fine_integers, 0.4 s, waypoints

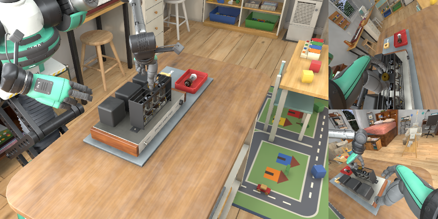R 453 -100 270, -20 68 -70, 96 29 0, 65, tips 15 7 124, 24 87 125, 6 87 125, -10 40 66, -22 39 60. L 513 166 191, 0 0 -100, 58 -81 0, 32, tips 15 -23 125, 24 -70 125, 6 -70 125, -10 -40 66, -21 -39 60. Base. Camera 1071 -517 738, -47 64 -60, 81 59 0
45257,-10007,26966,-14525,-19627,-6095,6544,1509,651,12421,2372,8699,12549,588,8690,12522,-990,4048,6611,-2173,3928,5986,51265,16556,19143,-29902,-9608,67,3182,1532,-2312,12459,2409,-7022,12534,584,-6968,12495,-993,-3982,6586,-2108,-3875,5995,0,0,0

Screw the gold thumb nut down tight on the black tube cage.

45222,-10007,26970,-14525,-19630,-6104,6590,1503,667,12423,2365,8801,12545,585,8706,12524,-991,4050,6624,-2157,3929,5991,51246,16496,18824,-29932,-9518,101,2843,1531,-2713,12459,2409,-6722,12534,584,-6771,12494,-998,-3993,6589,-2081,-3865,5995,12,4,0
